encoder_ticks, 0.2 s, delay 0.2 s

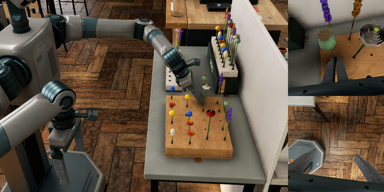R joints 104 83 -83 133 -74 104 -127, 378 -424 187, 0 0 -100, 0 -100 0, 128. L joints 81 29 -84 94 51 -81 72, 776 140 64, 54 6 -84, 9 -100 -1, 6. Torso joints 584. Base. Camera 715 -1048 926, -14 80 -58, 99 16 -1
3227,2992,1109,3565,1204,3230,598,128,2968,2374,1093,3112,2624,1127,2862,6,584,0,0,2048

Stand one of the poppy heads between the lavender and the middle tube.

3229,2991,1110,3565,1207,3232,598,128,3043,2385,1119,3126,2697,1075,2836,8,583,0,0,2048
